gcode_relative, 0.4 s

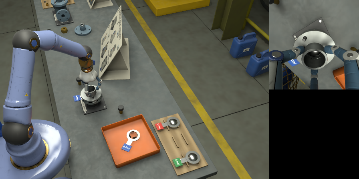R 394 319 116, 0 0 -100, 51 -86 0, 53, tips 0 -33 146, 29 17 147, -32 19 147. Base. Camera 284 -742 1222, 22 65 -73, 95 -32 0

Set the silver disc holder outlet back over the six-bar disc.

G91 G1 X0.0 Y0.0 Z0.0 A0.0 B0.0 C0.0 S64.5
M100 (thumb) 0.0 -7.5 0.4
M100 (index) 6.7 4.2 0.2
M100 (middle) -5.6 3.0 0.1
